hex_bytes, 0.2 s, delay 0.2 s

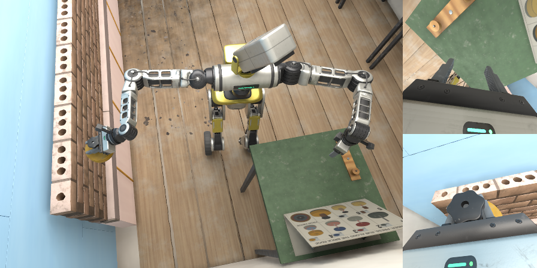R -524 1091 397, -91 37 -19, -21 0 98, 36. L 589 1199 418, 1 100 1, -63 1 -78, 72. Base. Camera 1401, -3 92 38, 100 3 0

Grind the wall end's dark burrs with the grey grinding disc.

71D59471E99680C754C29800800800800800800583800800800
